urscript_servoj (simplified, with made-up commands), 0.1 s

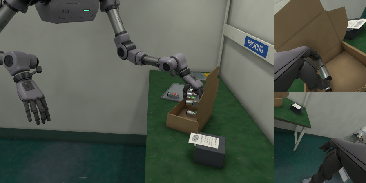R joints -33 37 130 14 -58 27, 336 -365 977, 0 0 -100, 100 0 0, 96, tips 15 -12 123, 26 105 124, 5 106 125, -16 106 122, -40 102 103. L joints 21 3 71 -5 -54 14, 612 319 911, 4 0 -100, -98 -21 -4, 64, tips 16 -8 125, 24 -88 126, 5 -87 125, -12 -43 56, -28 -40 51. Torso joints 599. Base. Camera 1191 -690 1434, -64 66 -39, 71 70 2
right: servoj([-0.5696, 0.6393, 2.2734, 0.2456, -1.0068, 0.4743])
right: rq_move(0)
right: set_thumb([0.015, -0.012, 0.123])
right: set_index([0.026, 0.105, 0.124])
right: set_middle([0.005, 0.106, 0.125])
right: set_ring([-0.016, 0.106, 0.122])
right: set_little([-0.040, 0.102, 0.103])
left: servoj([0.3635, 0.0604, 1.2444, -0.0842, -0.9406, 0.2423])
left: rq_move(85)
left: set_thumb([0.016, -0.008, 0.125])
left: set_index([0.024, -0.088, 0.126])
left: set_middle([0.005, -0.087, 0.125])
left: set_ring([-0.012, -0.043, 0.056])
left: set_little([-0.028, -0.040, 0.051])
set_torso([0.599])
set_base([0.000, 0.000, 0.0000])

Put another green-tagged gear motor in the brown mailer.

right: servoj([-0.5698, 0.6420, 2.2727, 0.2493, -1.0050, 0.4757])
left: servoj([0.3768, 0.0435, 1.2143, -0.1227, -0.9289, 0.2702])
left: rq_move(124)
left: set_thumb([0.020, -0.051, 0.114])
left: set_index([0.022, -0.065, 0.123])
left: set_middle([0.005, -0.065, 0.121])
left: set_little([-0.028, -0.040, 0.050])
set_base([0.000, 0.000, 0.0001])
